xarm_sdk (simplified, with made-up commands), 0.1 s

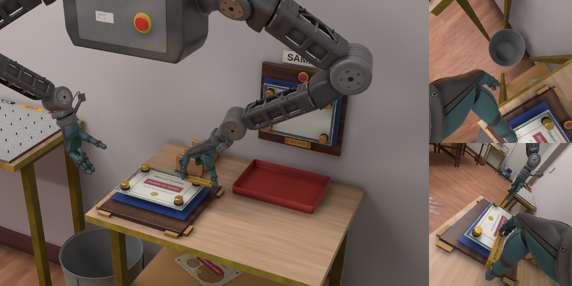R 92 -120 117, 0 -1 -100, 3 100 -1, 85, tips 15 -5 125, 24 95 126, 6 95 126, -10 42 56. L 89 240 94, 0 -87 -50, 0 -50 87, 96, tips 15 12 123, 24 -106 124, 6 -106 125, -10 -41 66. Base. Camera -1231 -764 1025, 80 36 -47, 42 -91 1
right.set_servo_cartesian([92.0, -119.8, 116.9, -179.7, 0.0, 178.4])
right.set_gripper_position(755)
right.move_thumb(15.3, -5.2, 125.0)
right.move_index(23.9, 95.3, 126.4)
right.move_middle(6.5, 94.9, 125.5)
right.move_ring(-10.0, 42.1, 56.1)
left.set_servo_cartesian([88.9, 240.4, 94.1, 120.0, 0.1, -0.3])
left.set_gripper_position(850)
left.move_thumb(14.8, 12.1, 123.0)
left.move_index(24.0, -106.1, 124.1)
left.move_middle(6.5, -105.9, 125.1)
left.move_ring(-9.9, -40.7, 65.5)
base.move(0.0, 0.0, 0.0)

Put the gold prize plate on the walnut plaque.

right.set_servo_cartesian([56.7, -76.0, 117.9, -179.8, 0.0, 178.4])
right.set_gripper_position(626)
right.move_thumb(15.2, 4.9, 126.5)
right.move_index(23.7, 92.5, 126.5)
right.move_middle(6.4, 88.5, 125.1)
right.move_ring(-10.0, 42.1, 56.0)
left.set_servo_cartesian([88.8, 240.5, 94.3, 120.0, 0.1, -0.3])
left.move_index(24.0, -106.3, 124.6)
left.move_middle(6.4, -106.0, 124.7)
left.move_ring(-9.9, -40.5, 65.0)
base.move(0.0, 0.2, 0.0)
